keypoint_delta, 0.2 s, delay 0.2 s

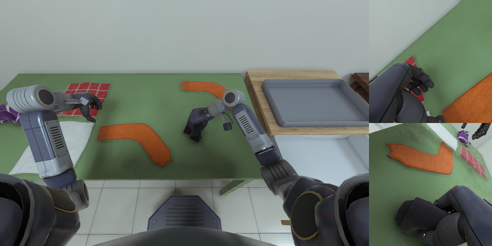R 52 587 357, -9 100 0, -100 -9 0, 14, tips 15 27 126, 22 56 127, 3 55 126, -13 52 122, -27 49 110. L -374 478 369, 0 100 0, 0 0 -100, 53, tips 15 -13 125, 21 -81 126, 4 -81 125, -13 -81 122, -27 -83 109. Base. Head 0 56. Camera 1411, 0 83 56, 100 0 0

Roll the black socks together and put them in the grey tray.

R505481500479499500506500500t500509499i500495499m500496499r500499500l500501500 L500500500500500496500500505t500500500i500500500m500500500r500500500l500500500 B500500500
